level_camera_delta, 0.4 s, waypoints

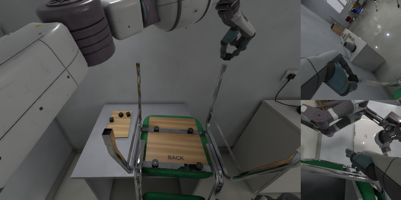R 320 703 214, -69 37 62, -72 -33 -61, 0, tips 83 118 98, 33 101 130, 7 105 137. L 346 156 575, 1 94 34, -100 1 2, 8, tips 26 -37 153, 26 -76 155, 9 -55 78. Base. Head 0 35. Camera 1399, 0 58 81, 100 0 0

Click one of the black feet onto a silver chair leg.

R500500500t501500500i500500500m500500500 L502510499500498500492t504473491i502525490m500500500 B500500500
